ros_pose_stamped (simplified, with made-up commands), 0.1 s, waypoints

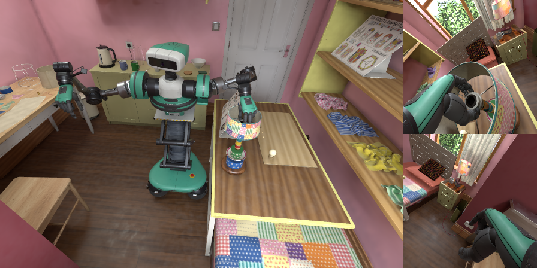R 416 -411 1149, 0 17 -99, 100 10 2, 39, tips 15 10 125, 15 83 126, 6 44 74, -10 40 66, -21 39 59. L 380 426 1120, 0 1 -100, -95 -30 0, 37, tips 18 -21 124, 23 -73 125, 6 -73 125, -10 -43 56, -22 -42 51. Base. Camera 1189 237 1705, -77 -2 -64, -6 100 3
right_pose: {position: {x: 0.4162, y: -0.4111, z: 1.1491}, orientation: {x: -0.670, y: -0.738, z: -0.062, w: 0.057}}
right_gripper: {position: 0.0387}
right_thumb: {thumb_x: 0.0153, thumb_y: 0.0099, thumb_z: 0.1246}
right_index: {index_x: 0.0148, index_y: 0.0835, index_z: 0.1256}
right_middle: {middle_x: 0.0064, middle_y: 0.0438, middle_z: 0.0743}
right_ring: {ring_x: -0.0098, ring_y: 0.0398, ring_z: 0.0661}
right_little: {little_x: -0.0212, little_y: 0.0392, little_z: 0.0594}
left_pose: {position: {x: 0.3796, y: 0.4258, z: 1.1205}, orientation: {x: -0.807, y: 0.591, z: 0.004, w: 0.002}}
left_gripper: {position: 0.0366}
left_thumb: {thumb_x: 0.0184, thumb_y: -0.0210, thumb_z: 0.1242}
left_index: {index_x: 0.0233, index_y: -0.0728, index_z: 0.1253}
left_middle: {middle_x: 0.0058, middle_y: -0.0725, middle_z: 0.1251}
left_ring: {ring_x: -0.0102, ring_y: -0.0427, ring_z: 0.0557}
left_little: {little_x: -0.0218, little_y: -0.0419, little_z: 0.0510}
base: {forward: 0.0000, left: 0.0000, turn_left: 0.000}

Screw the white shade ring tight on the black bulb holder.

right_pose: {position: {x: 0.4160, y: -0.4108, z: 1.1495}, orientation: {x: -0.668, y: -0.739, z: -0.061, w: 0.062}}
right_gripper: {position: 0.0388}
right_thumb: {thumb_x: 0.0153, thumb_y: 0.0097, thumb_z: 0.1246}
right_index: {index_x: 0.0148, index_y: 0.0840, index_z: 0.1256}
right_ring: {ring_x: -0.0098, ring_y: 0.0398, ring_z: 0.0662}
right_little: {little_x: -0.0207, little_y: 0.0391, little_z: 0.0590}
left_pose: {position: {x: 0.3794, y: 0.4258, z: 1.1202}, orientation: {x: -0.813, y: 0.583, z: 0.004, w: 0.004}}
left_gripper: {position: 0.0236}
left_thumb: {thumb_x: 0.0172, thumb_y: -0.0199, thumb_z: 0.1243}
left_index: {index_x: 0.0235, index_y: -0.0736, index_z: 0.1254}
left_middle: {middle_x: 0.0059, middle_y: -0.0738, middle_z: 0.1252}
left_ring: {ring_x: -0.0104, ring_y: -0.0419, ring_z: 0.0558}
left_little: {little_x: -0.0211, little_y: -0.0411, little_z: 0.0521}
base: {forward: -0.0007, left: 0.0008, turn_left: 0.000}
